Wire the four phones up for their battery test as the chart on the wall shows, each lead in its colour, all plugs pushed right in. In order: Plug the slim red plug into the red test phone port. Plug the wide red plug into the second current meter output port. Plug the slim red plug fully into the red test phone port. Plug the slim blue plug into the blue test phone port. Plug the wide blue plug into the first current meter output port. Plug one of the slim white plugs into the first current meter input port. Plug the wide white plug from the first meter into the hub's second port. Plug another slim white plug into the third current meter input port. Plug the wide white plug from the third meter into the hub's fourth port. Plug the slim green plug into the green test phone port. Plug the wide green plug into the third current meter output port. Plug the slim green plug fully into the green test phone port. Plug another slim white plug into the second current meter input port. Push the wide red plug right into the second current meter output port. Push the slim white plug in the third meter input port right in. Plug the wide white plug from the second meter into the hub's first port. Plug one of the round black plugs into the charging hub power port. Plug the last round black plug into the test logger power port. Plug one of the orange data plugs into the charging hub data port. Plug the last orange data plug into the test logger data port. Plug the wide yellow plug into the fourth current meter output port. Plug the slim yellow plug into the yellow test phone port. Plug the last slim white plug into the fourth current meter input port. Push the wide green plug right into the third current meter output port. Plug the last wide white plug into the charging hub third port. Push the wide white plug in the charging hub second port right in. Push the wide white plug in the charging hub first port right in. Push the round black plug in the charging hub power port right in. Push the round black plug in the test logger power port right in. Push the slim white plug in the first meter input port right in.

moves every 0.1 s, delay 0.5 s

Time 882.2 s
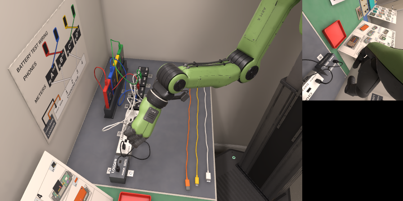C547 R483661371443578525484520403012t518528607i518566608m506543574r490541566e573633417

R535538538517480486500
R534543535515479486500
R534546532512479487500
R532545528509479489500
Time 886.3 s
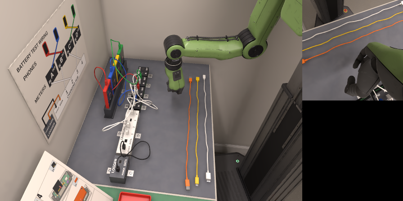C547 R520684451478578559536562430012t518528607i518566608m506543574r490541566e589632448

R521515529503483483500
R524513527502483481500
R526511525500485479500
R525511523499487479500
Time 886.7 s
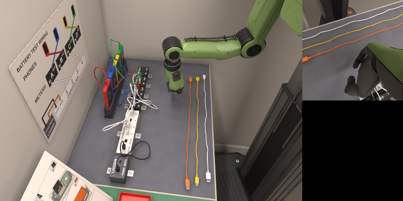C547 R520687454478578559543562434012t518528607i518566608m506543574r490541566e587632449

R523512520498489478500
R521513517497492477500
R516512513496495478500
R513511507497498481500
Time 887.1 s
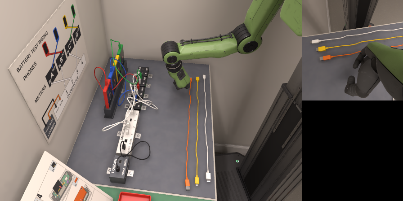C547 R529694466483580558571551451012t518528607i518566608m506543574r490541566e586631455

R508507502498500486500
R504504500499501491500
R501502499
hold
